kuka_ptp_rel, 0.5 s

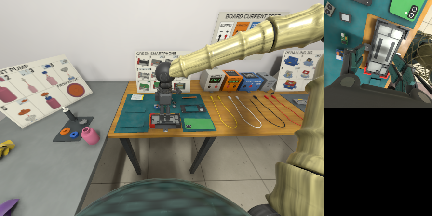R joints 132 31 57 125 -63 -65 -11, 557 -41 891, 0 0 -100, -100 3 0, 75. Torso joints 466. Head -3 43. Camera 133 -5 1320, 73 -4 -68, -5 -100 0

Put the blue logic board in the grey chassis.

PTP_REL {A1 -5.06, A2 -3.95, A3 0.07, A4 -12.49, A5 0.65, A6 -1.89, A7 -7.40}
GRIP(57.8)
